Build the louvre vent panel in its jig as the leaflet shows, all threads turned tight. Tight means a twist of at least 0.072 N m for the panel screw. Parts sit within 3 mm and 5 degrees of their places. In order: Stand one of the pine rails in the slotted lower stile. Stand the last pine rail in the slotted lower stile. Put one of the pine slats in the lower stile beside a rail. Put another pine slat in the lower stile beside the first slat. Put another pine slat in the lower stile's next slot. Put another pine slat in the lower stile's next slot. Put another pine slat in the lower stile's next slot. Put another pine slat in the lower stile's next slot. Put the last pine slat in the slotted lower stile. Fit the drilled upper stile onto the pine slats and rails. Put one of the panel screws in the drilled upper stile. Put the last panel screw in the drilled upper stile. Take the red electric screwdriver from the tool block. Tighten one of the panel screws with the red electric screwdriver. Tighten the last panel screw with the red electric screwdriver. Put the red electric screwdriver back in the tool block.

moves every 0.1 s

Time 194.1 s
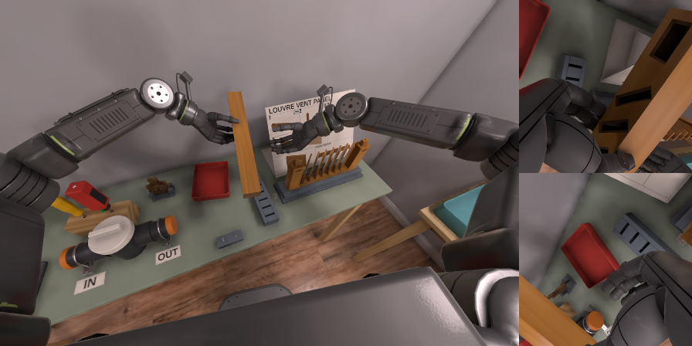C552 R512582344401500483495595530058t513504604i517575605m503574606r489575602l477574592e610550291 L484579351599511491507406468029t517482604i525440606m504440605r490440602l477446591e400558284 E490552

Li496529489r500506499l500501500
hold
hold
hold
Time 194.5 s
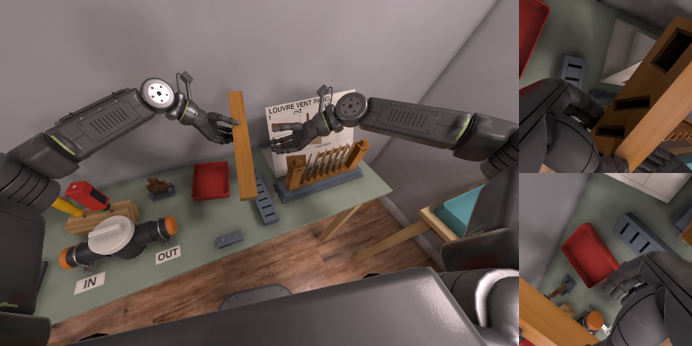C552 R512582344401500483495595530058t513504604i517575605m503574606r489575602l477574592e610550291 L484579351599511491507406468030t512482604i517440606m504440605r490440602l477447591e400558284 E490552

R490499497501499500500t500504501i500496500m500496500r500497500l499499500 Lt508456477i500527490r501508498l500499500
R481500496502498500500t500513500i500494500m500497499
R472500496503498500500t500503500i500499500m500498500r500498500l499500500
R468500496504498500500t500507500i500496500m500497500r500499500 Li489528488m500514495r500508498
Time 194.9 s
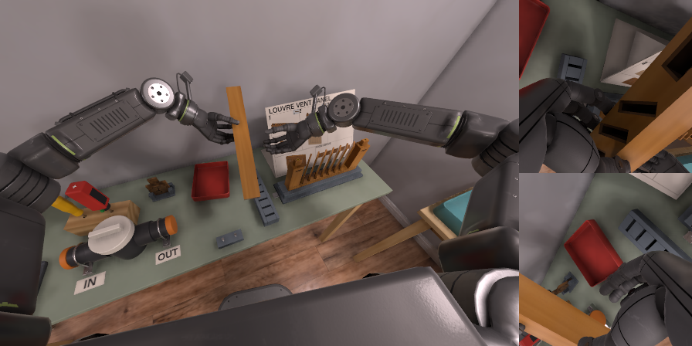C552 R506582344402501481495595532048t513511605i517571605m503572605r489572602l477570593e608549294 L484579351599511491507406468029t513483604i529443605m504440605r491438602l477446591e400558284 E490552

R468500495t500496500i501500500m500499500r500499500
R471500494i500499500l500502499e484494515
R474499494501499500500i500501500l500503499e484492514 Lt508455476i494528488l500501500
R476499494l500502499e483493514
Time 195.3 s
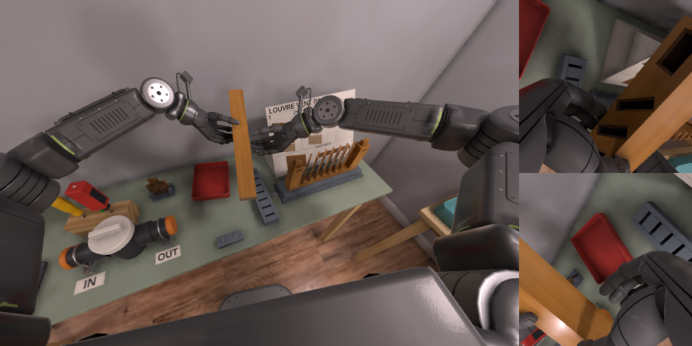C552 R497582342402501480494594534049t513508605i518570605m503570605r489571602l478570593e603548299 L484579351599511491507406468030t513483604i521441606m504440605r490440602l477447591e400558284 E490552

R478499494l499503499
R480500495l499502499 Lt508455476i496528488l500499500
R486500496l499503499
Rl500502499
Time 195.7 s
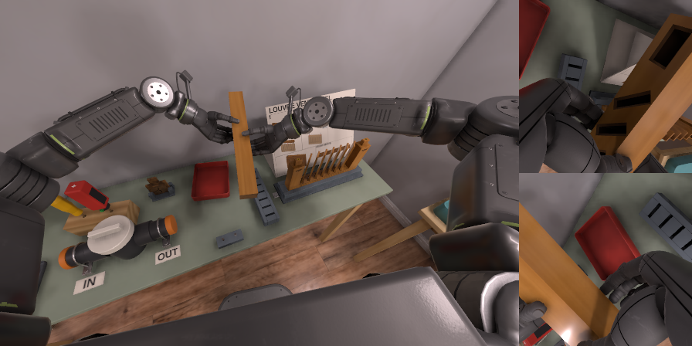C552 R492582341402501480494594534050t513508605i518570605m503570605r489571602l478570593e599546302 L484578351599511491507406468029t516482604i514440605m504441605r490442602l477446591e400558284 E490552

R497499498 Li502526490
R499499498l499503499
Lt502456477r500505499l500501500
Lt501456477i497529489
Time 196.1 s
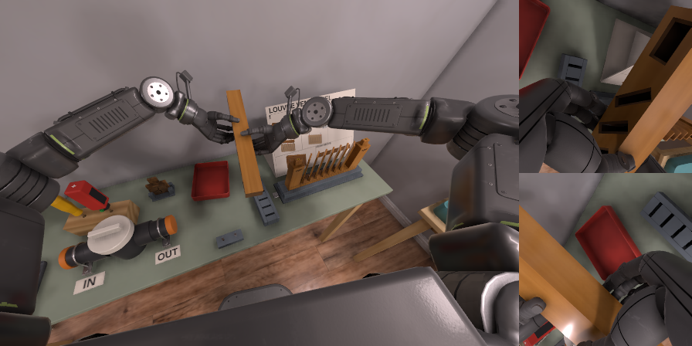C552 R491582341402501480494594534050t513507605i518570605m503570605r489571602l478569593e599546302 L484578351599511491507406468029t518482604i521440606m504441605r490441602l477446591e400558284 E490552

Rt500503500i500497500m500497500r500497500
R500497500496500501500t500505500i500495500m500495500r500495500l499501499
R500495501493500502500m500495500r500495500l499501499
R500495502493500502500t500505500i500495500m500495500r500495500l499501499 Lt501456477r501507498l500499500
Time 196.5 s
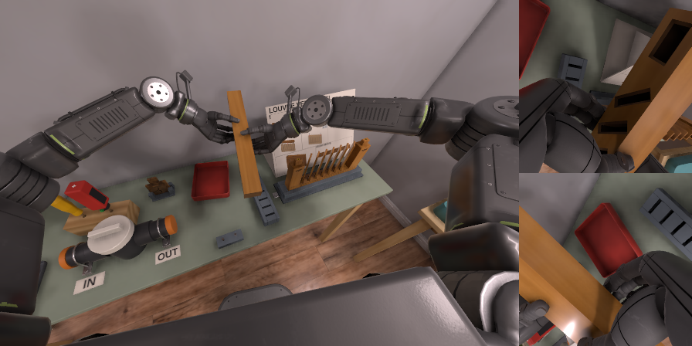C552 R491581342402499480493595530042t513512605i518566605m503566605r489567602l477568594e599546302 L484578351599511491507406468029t517482604i519440606m504441605r490441602l477447591e400558284 E490552

Rt500504500i500495500m500495500r500495500l500503498
Rt499504500i500495500m500495500r500495500l500503498
Rt499504500i500494500m500495500r500495500l499508498
Rt500504500i500499500m499500500r500495500
